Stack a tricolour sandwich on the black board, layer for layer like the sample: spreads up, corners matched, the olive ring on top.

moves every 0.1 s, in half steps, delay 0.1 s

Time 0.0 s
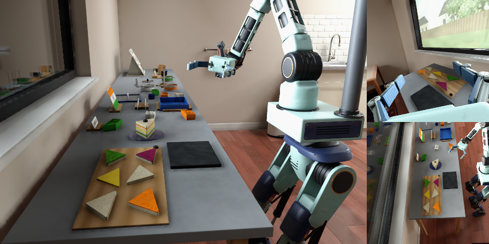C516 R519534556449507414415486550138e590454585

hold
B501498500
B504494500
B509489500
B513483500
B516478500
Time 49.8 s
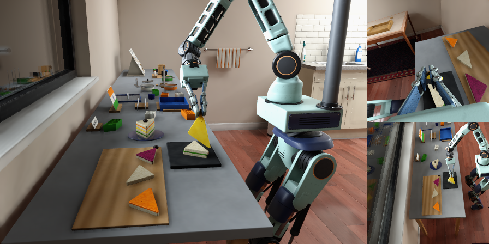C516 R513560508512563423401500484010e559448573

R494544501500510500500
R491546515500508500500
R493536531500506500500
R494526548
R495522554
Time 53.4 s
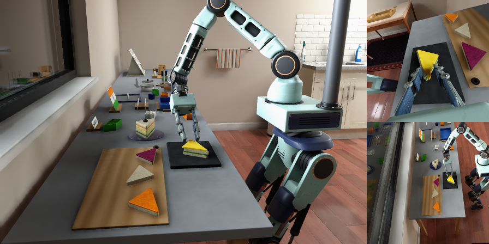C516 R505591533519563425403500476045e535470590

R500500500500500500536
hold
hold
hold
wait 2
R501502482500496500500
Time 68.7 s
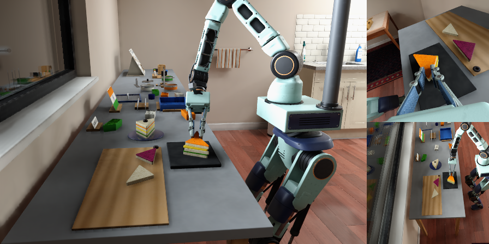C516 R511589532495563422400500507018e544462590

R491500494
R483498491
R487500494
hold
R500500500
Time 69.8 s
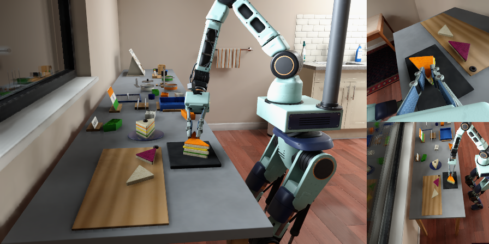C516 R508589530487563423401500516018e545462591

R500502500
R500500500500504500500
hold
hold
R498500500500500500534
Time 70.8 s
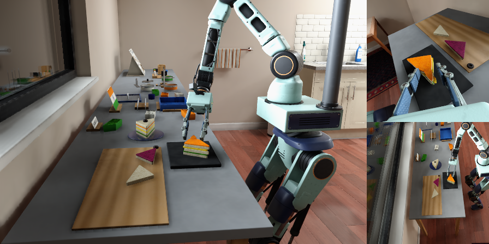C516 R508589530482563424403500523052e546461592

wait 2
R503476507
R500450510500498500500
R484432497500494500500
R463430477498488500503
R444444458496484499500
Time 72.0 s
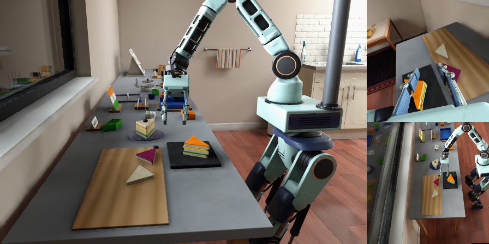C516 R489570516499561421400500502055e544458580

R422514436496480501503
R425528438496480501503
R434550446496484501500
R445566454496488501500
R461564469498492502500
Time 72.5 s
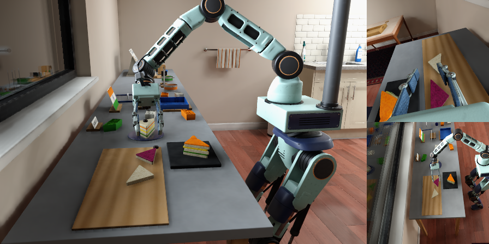C516 R469576499515558420402500481058e524479571

R477550482498496502500
R489526494
R496508499
hold
R500500500500500500500
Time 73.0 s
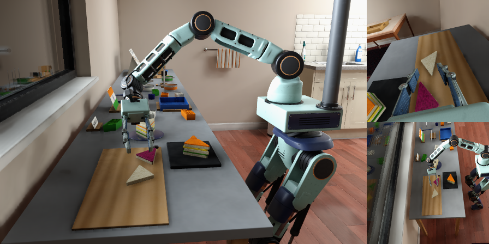C516 R463587494519557420403500477058e516492568

hold
hold
R503516480500500500495
R507532459500500500492
R509542451
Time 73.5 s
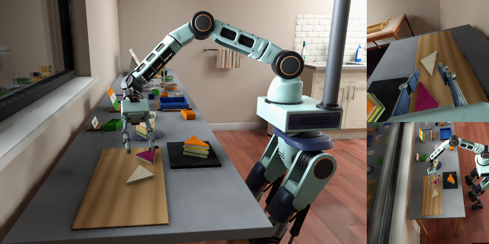C516 R463588492519557420403500477056e516493567

R508544457
R507540471e490528490
R505534481e493522495
R501518494e494514499
Re498504502
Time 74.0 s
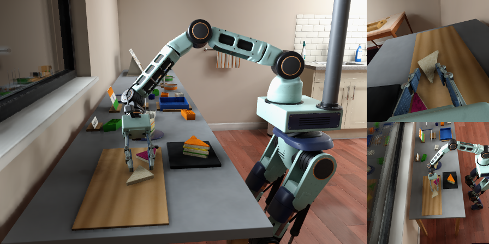C516 R466599482519557420403500477050e513500563

R500504500
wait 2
R500502502
R500498502502500500490
R500498502502500500490
R500498502500500500477
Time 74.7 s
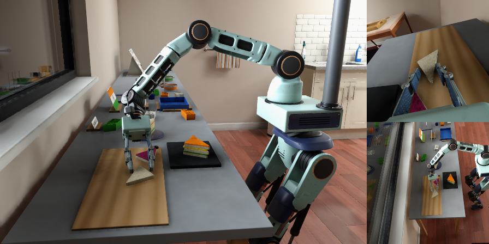C516 R465600482519557420403500477048e513500563

hold
hold
hold
hold
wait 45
R501484496
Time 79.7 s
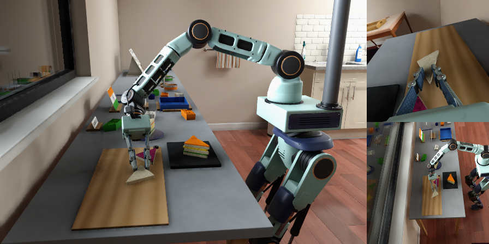C516 R465599483519557420403500477025e513500563

R503466492
R504454487
R505452481
R507454473
R508456465500498500494
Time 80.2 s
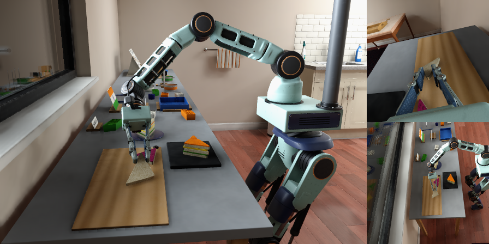C516 R466589479519557420403500477025e515494561

R509462459
R510466457
R508458465
R506448475
R505448485
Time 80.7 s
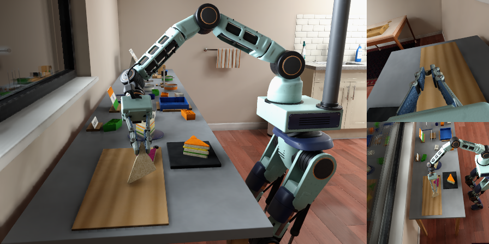C516 R469578469520557420403500476019e519487556

R504454489
R501472494
hold
hold
hold
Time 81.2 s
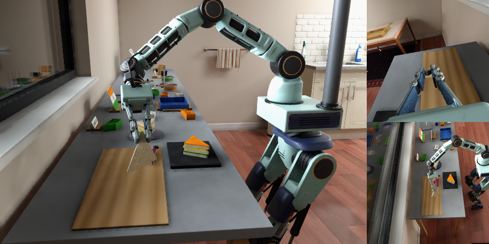C516 R469570467520557420403500476019e522481555

hold
hold
hold
hold
hold
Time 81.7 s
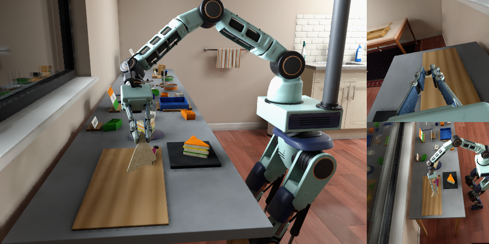C516 R469570467520557420403500476019e522481555

hold
R488486498502510500500
R474472496502520500500
R467462494504528501500
R460462495506534501500
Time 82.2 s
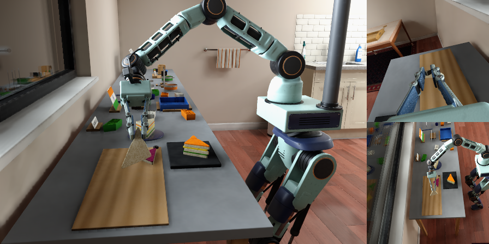C516 R466566467512558419401500485019e524479555

R460464495506536501500
R462472495506538501500
R462478495504538501500e527468495
R466482496504536501500e525474494
R470488499504536499500e526476488
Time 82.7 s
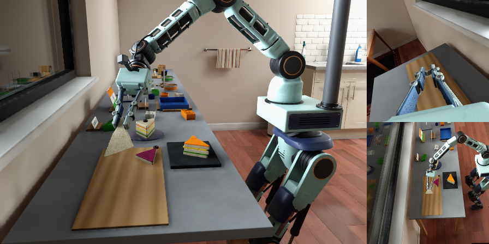C516 R455558465484562423402500520019e532468553

R474490499504536499500e527476482
R480492501504536499500e525476482
R481494503504536499500
R487496506504536499500
R491498507502538498500
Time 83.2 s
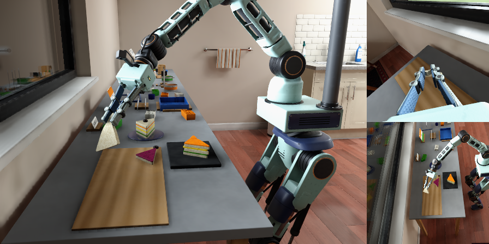C516 R449556465461565435414500552019e539462549

R496498510502538498500
R500498512502536498500
R504498515502536500500
R509500518502536500500
R515500521500536498500e541484461
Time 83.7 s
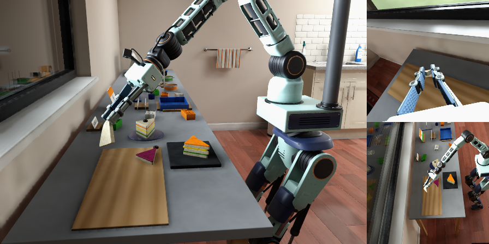C516 R449556469442567454437500578019e546457543

R517498521500536500500e544484459
R522500526500536500500e538486470
R525502531500538500500e532488481
R531504534500538500500
R535502534502536500500
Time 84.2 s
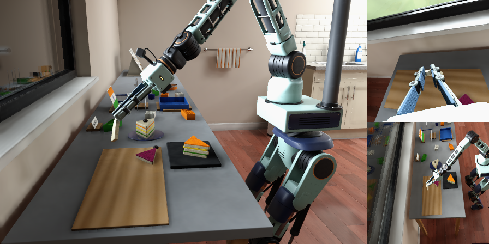C516 R454556476430567476468501595019e556453535

R538502539502536500500
R539502541500536500500
R543502544500536500500
R547504547500538500500
R549504547500538502500
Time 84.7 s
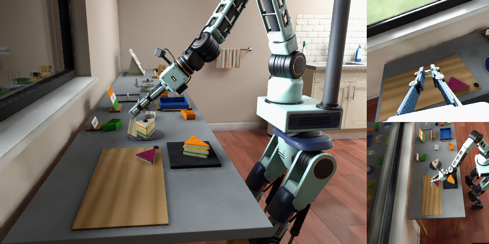C516 R465556488426567501501500600019e563450534

R550502549502536502500
R552504554502536500500
R553506556500536500500
R557508559500538502500
R558508561502538502500
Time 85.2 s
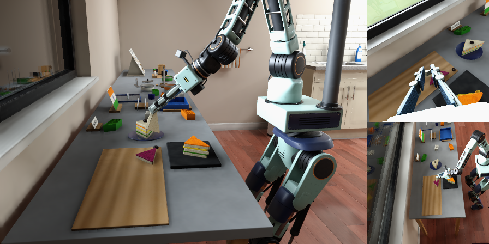C516 R479557502429566526535501594019e568449532

R558508561502538502500
R560510563502538500500
R560512563502536500500
R558512561502534500500
R548510551502530500500
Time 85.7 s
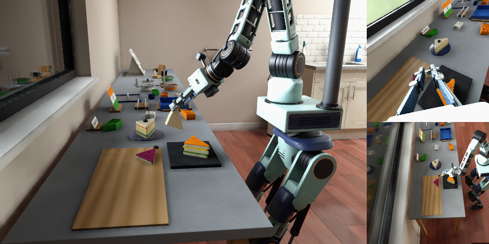C516 R496560520441564550565501576019e571448532

R534508536502522500500
R517506519502512500500
hold
hold
hold
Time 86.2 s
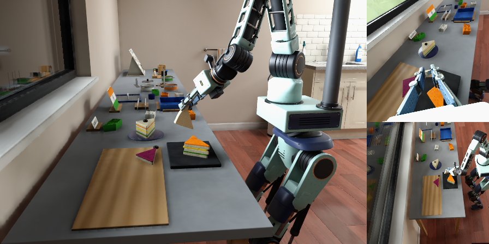C516 R502561526448563558574500567019e571448531

hold
hold
R499524504
R499544504500498500500
R507546493500496500500
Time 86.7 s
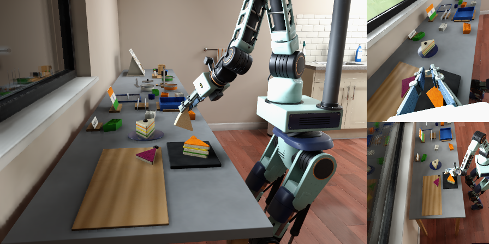C516 R502564527448563558574500567019e570449530

R520536479
R530526467
R534522459
R535524459
R535528461
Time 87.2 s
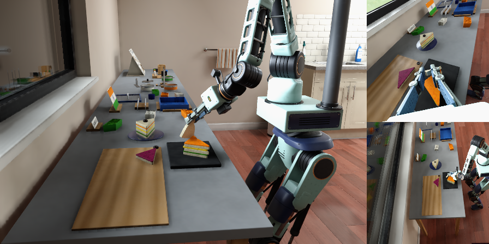C516 R509573520447563557573500568019e567454522

R532534465
R527538472
R520538477
R513534484
R508530489
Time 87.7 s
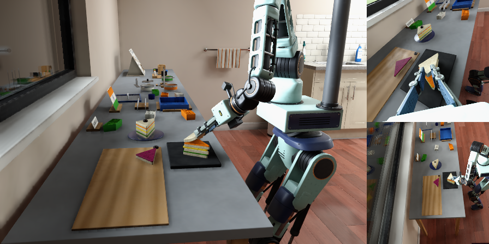C516 R516582512447562557573500568019e566460513

R505526495
R503514496
hold
R500500500
hold
hold
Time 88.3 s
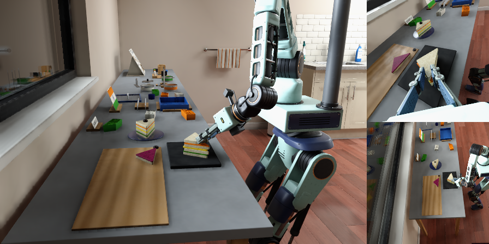C516 R517587511447563557573500568019e565464509

hold
R504500503500494500500
R508500503500490500500
R510500504500490500500
R506500503500492500500
hold
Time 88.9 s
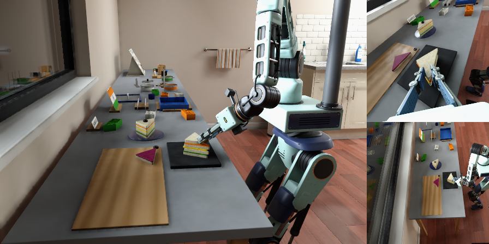C516 R518587511444563554569500572019e566463509

hold
R500500500
hold
R500500500500500500531
hold
hold
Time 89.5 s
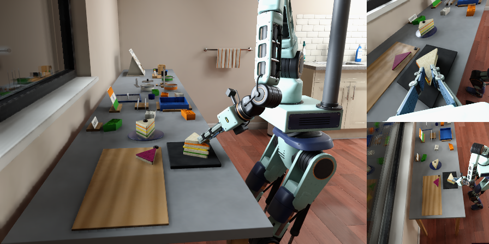C516 R519587512443563553568500573022e567462510

hold
hold
hold
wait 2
R505478495
R507454493
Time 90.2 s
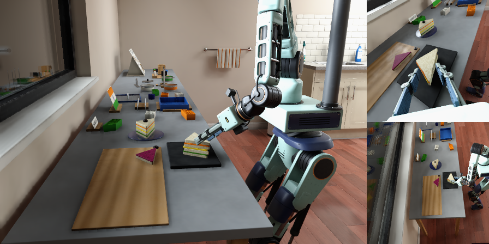C516 R519587512443563553568500573050e567462510

R490440498500506498500
R462440510500516498500
R434456519500522500500
R418474528500526500500
R409490531500528500500
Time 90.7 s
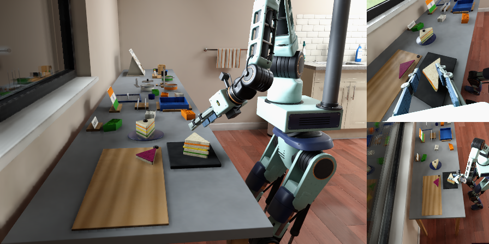C516 R512573512449563558575500566050e567456518

R407500533500528500500
R411514531498528500500
R416526530498526502500
R431548524500520502500
R446566519500516500500
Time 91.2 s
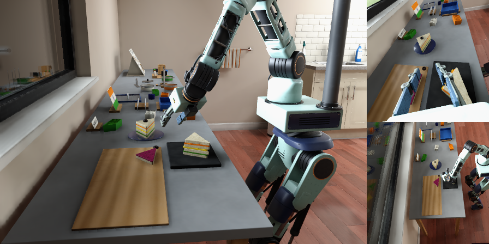C516 R487575521467564569590499544050e551466518

R464562510500510500500
R479548506500504502500
R491526503
R498508500498500502500
hold
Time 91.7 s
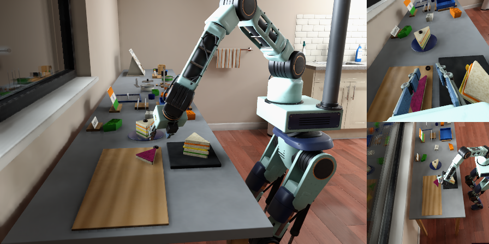C516 R478588524473564572594499535050e541479514

hold
R493514519500500500493
R486530536500500500488
R480540543
R483540538
